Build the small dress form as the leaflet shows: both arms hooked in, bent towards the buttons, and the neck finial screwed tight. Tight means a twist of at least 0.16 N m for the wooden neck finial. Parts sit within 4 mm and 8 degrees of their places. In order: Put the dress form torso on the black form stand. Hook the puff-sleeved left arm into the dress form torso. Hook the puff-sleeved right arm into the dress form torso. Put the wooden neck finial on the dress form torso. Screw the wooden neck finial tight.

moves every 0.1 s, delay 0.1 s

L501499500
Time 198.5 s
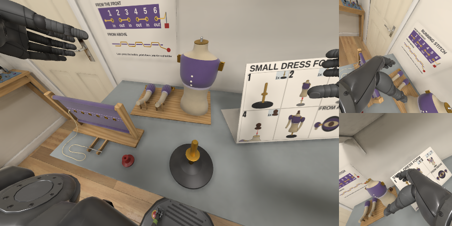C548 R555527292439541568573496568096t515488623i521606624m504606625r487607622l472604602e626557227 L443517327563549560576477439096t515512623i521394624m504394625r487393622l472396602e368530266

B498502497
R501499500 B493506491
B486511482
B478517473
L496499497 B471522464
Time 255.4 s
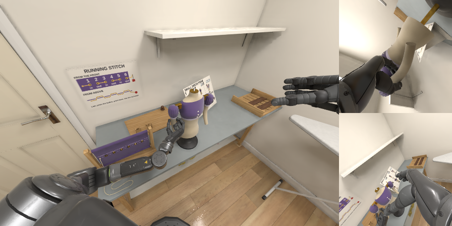C539 R564533312440541568574497568096t515488623i521606624m504606625r487607622l472604602e630563234 L503610370482470593402501481030t515475624i523431626m507430625r490457556l478458551e414622296

Lr500501505l501502505
Lt500504500i501496499m499496500r500503505l500501503
Lm499500500r500502505l501501506
Lr500501504
L500499498m500501500l501501504
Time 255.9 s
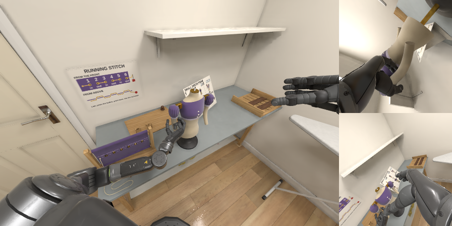C539 R564533312440541568574496568096t515488623i521606624m504606625r487607622l472604602e630563233 L503610370482470593402501481047t515484624i524423625m506422625r490460562l478460555e414622296

L501500491r500500502l500500502
L503502481l500500501
L503504467500500499500r500500501e500507486
L500504458499499497500e498509480
L483501466497496493500e490504478
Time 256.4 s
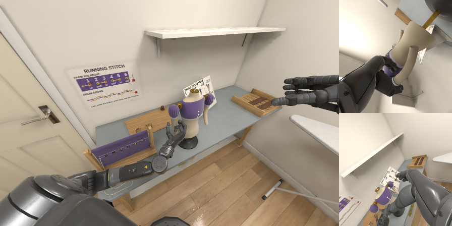C539 R564533312440541568574497568096t515488623i521606624m504606625r487607622l472604602e630563233 L504611362482470594402501481047t515484624i524422625m506423625r490460566l479461559e414624292

L463497482496493488500e480496481
L450494500495491485500e472488487
L447492511495491485500e471483493
L446491517495491485500
L447491517495491485500
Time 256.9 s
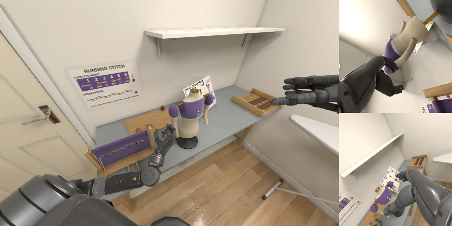C539 R564533312440541568574496568096t515488623i521606624m504606625r487607622l472604602e630563234 L486610355467482593407519470047t515484624i524422625m506423625r490460566l479461559e403620285

L447491517494491485500
L446490517494491485500
L446490517495491485500e471468500
L446491517495491485500e472463502
L446491517494491485500
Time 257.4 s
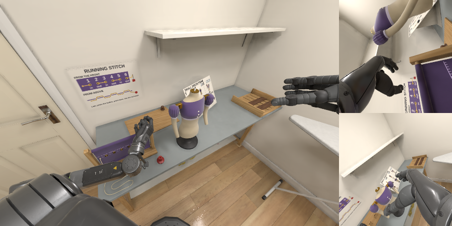C539 R564533312440541568574496568096t515488623i521606624m504606625r487607622l472604602e630563234 L457606363451503587420539454047t515484624i524422625m506423625r490460566l479461559e388606283

L446490517494491485500
L447491517495491485500
L448491517495491486500
L450491516495491486500
L452490516495491487500
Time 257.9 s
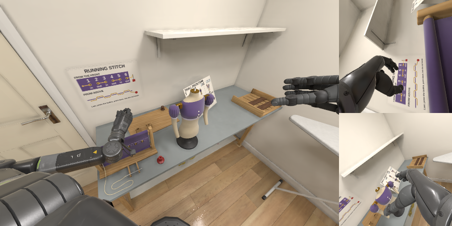C539 R564533312440541568574496568096t515488623i521606624m504606625r487607622l472604602e630563233 L430603372443525578440552439047t515484624i524422625m506423625r490460566l479461559e375583283

L450490515495491487500
L447490516495491486500e499517466
L446490516495492485500e502517473
L449490516495492486500e504516483
L458492513496493489500
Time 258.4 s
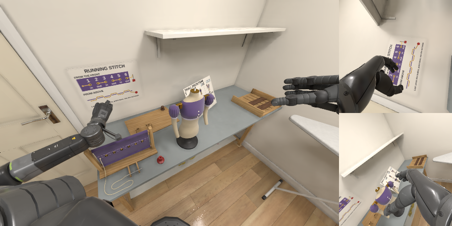C539 R564533312440541568574496568096t515488623i521606624m504606625r487607622l472604602e630563234 L403599380441547566465558427047t515484624i524422625m506423625r490460566l479461559e373584269

L470494510497495492500
L483496506498497495500
L494497502
hold
hold
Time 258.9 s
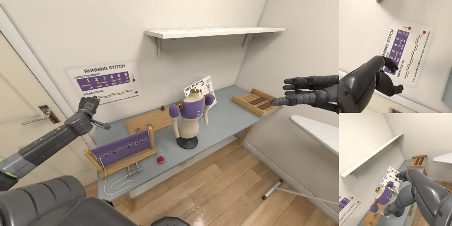C539 R564533312440541568574496568096t515488623i521606624m504606625r487607622l472604602e630563233 L389597384443558558479558421047t515484624i524422625m506423625r490460566l479461559e373586266

hold
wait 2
L502499501
L503499501
hold
hold
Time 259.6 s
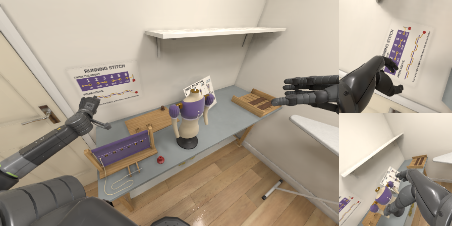C539 R564533312440541568574496567096t515488623i521606624m504606625r487607622l472604602e630563234 L389597384443558558478558421047t515484624i524422625m506423625r490460566l479461559e373586267

hold
B501500499
B508498496
B519493490
B531489482
B542486476
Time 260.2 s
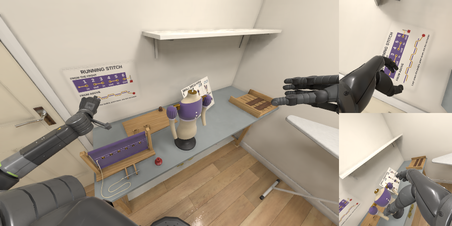C538 R565532313440541568574496567096t515488623i521606624m504606625r487607622l472604602e631563235 L390597385444558559479558422047t515484624i524422625m506423625r490460566l479461559e374586267

B550482472
B555480469
B558479467
B557480467
B553481469
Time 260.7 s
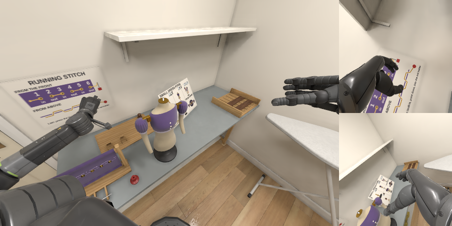C539 R565533312440541568574497567096t515488623i521606624m504606625r487607622l472604602e628563232 L389597384443558558478558421047t515484624i524422625m506423625r490460566l479461559e370586263

B547483473
B539486479
B528491485
B516495491
hold
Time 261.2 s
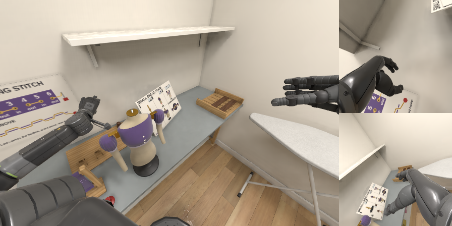C539 R564533311439541568574497568096t515488623i521606624m504606625r487607622l472604602e628563232 L388597383443558558478558421047t515484624i524422625m506423625r490460566l479461559e371586264

hold
hold
hold
hold
hold
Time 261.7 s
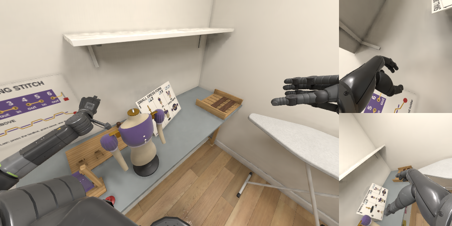C539 R565533312440541568574496567096t515488623i521606624m504606625r487607622l472604602e631563234 L389597384443558559478558422047t515484624i524422625m506423625r490460566l479461559e374586268

hold
hold
hold
L501505504498501498500
L503513511496503496500
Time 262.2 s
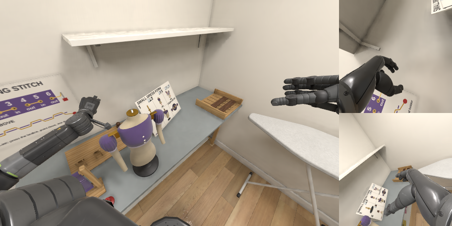C539 R564533312440541568574496568096t515488623i521606624m504606625r487607622l472604602e630563234 L389597384443558558478558421047t515484624i524422625m506423625r490460566l479461559e373586267

R502500501 L505523519494505493500
L505532526492506490500
L506538530490507488500e500483530
L506540531490507488500e501478535
L506538530490507488500
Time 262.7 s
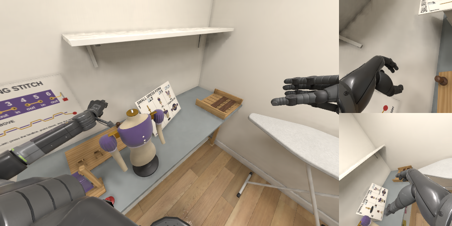C539 R565533312440541568574496567096t515488623i521606624m504606625r487607622l472604602e630563234 L392614396459574554479550416047t515484624i524422625m506423625r490460566l479461559e373581276

L506537528490507488500
L505531523492506490500
L502525517495504493500
L501520513496503495500
L501520512496503496500e509514512
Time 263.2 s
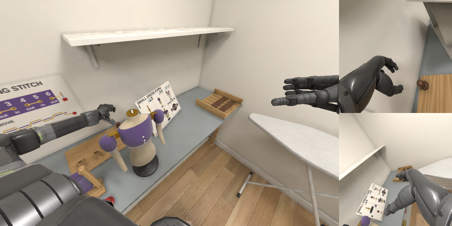C539 R565533312440541568574496567096t515488623i521606624m504606625r487607622l472604602e630563233 L394631407477586546479542412047t515484624i524422625m506423625r490460566l479461559e376571293

L501523513497503496500e512525512
L502532514497503495500e516528516
L502531514497502496500
L502524510
L501514505500501500500
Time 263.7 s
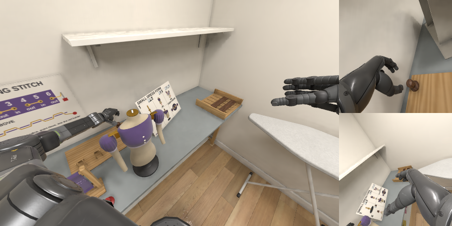C539 R565533312440541568574496567096t515488623i521606624m504606625r487607622l472604602e630563233 L394646414486590541478538410047t515484624i524422625m506423625r490460566l479461559e383581301

L500507500
L500501499
hold
hold
hold
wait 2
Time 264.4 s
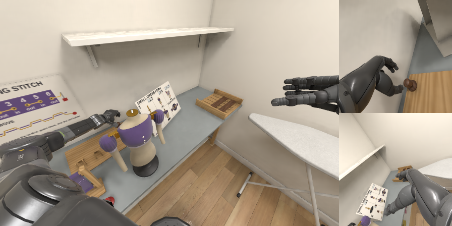C539 R565533312440541568574496568096t515488623i521606624m504606625r487607622l472604602e630563233 L394649415486590541477538410047t515484624i524422625m506423625r490460566l479461559e385583303

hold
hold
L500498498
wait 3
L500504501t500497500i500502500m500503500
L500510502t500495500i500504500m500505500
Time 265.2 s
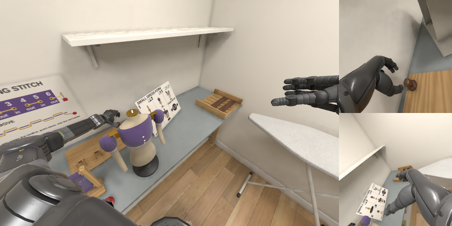C539 R565533312440541568574496568096t515488623i521606624m504606625r487607622l472604602e630563233 L394649415486590541477538410047t515484624i524422625m506423625r490460566l479461559e385583303

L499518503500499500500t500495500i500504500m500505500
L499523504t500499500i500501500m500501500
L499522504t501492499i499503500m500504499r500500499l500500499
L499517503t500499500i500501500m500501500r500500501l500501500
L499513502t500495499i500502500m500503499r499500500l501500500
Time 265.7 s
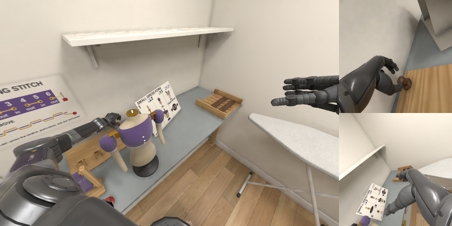C539 R565533312440541568574496567096t515488623i521606624m504606625r487607622l472604602e630563233 L393659416486590541478538410037t515479624i524426625m506428625r490460566l479461559e390589306

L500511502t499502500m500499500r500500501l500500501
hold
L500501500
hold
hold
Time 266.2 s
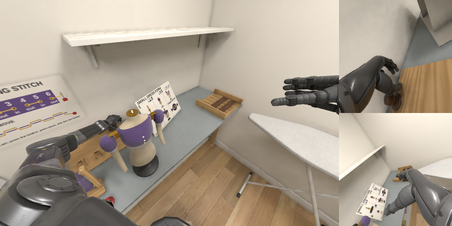C539 R565533312440541568574496568096t515488623i521606624m504606625r487607622l472604602e630563233 L393664418486590541478538410034t515478624i524428625m506429625r490460566l478461560e393591308

hold
L502492497t500504500i500497500m500496500
L502484495
L500473492
L496466488
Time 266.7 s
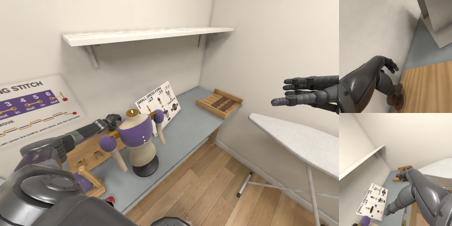C539 R565533312440541568574496568096t515488623i521606624m504606625r487607622l472604602e630563233 L393660416486590541478538410041t515481624i524426625m506425625r490460566l478461560e391591306

L484472480
L473486474
L473505479500501500500
L480519489
L489524498
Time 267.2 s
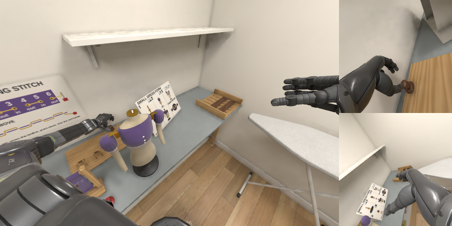C539 R565533312440541568574496568096t515488623i521606624m504606625r487607622l472604602e630563234 L383654408486590541477538410042t515482624i524425625m506425625r490460566l478461560e381582298

L496521503
L500517504
L500513503
L500507501
hold
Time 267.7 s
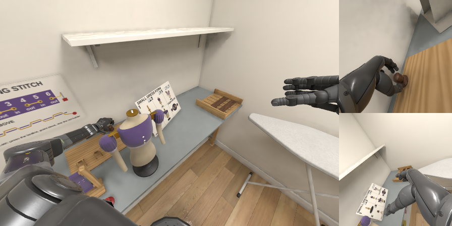C539 R565533312440541568574496568096t515488623i521606624m504606625r487607622l472604602e630563233 L381663408486590541477538410042t515482624i524425625m506425625r490460566l478461560e386588301

hold
Lt500497500i500502500m500502500
L501499499t500494500i500504500m500504500
hold
Lt500496500i500504500m500504500
Lt500497500i500504500m500504500
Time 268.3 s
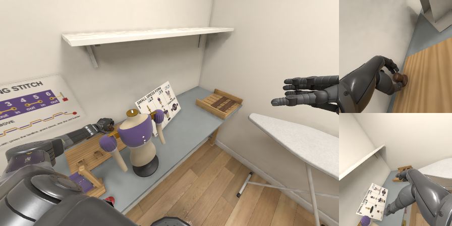C539 R565533312440541568574496568096t515488623i521606624m504606625r487607622l472604602e630563233 L381664409486590541477538410033t515476624i524429625m506428625r490460566l478461560e387588302

Lt500497500i500504500m500504500
Lt500499500i500504500m500501500
Lt500502500i500501500m500499500
Lt501487497i499505499m500506498r500500498l501500499
Lt503473492i498511497m500512496r500500497l501500497
L501497499t503472491i498513496m500513495
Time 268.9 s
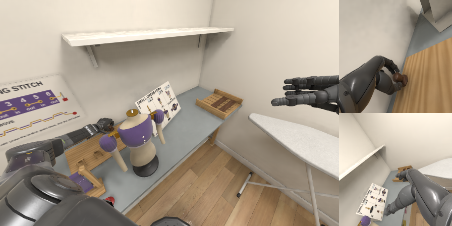C539 R565533312440541568574496568096t515488623i521606624m504606625r487607622l472604602e630563233 L381664409486590541477538410029t515475624i524433625m506431625r490460566l479461560e386588302

L501492499t502477492i498512496m499512496r500500497l501500497
L500486499t502476492i498514496m499513496r500500497l501500497
L501478500
L501473499t502474491m500513495r500500497l500500498
L501475499i499514496m500513495l500500498
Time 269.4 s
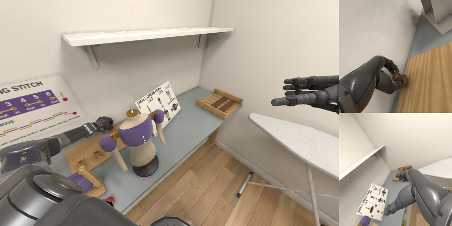C539 R565533312440541568574496568096t515488623i521606624m504606625r487607622l472604602e630563233 L381659409486590541477538410025t515473624i523433625m506432625r491460561l480461555e384585300

L501482499t502473490m500514495r500500497l500500498
L501490499t502472490i498515496l500499498
L501495499t503471489i497515495r499499498
Lm500515494
Lt504470489l500499499
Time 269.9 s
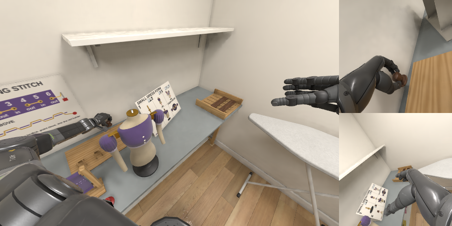C539 R565533312440541568574496567096t515488623i521606624m504606625r487607622l472604602e630563233 L381651408486590541477538410024t514472624i524434625m506432625r490460558l479460552e381579299

Lt504470488i498516495r500499499
hold
Lt504468487i498516494m499516493r500498499l500499499
Li497517494
Lt504467487m499517493
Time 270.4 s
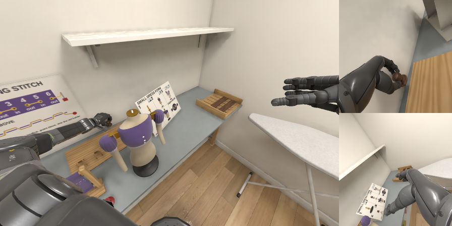C539 R565533312440541568574496568096t515488623i521606624m504606625r487607622l472604602e630563233 L381651408486590541477538410024t514472624i524434625m506432625r490458556l478458551e381579299

R499501503500498500500t500505501i500495501m500494500r500495500l500496502 L503495497t504467486
R496505510499496500500t500511501i500489501m500489500r500489500l500492504 L507488493501499500500
R492509517498493500500t500508501i500493501m500488500r500488500l500492504 L510481489
R489512521497491500500t500506500i500495500m500495500r500495500 L512476486502499499500
R487513523497490500500t500503500r500497500 L513472486503499499500
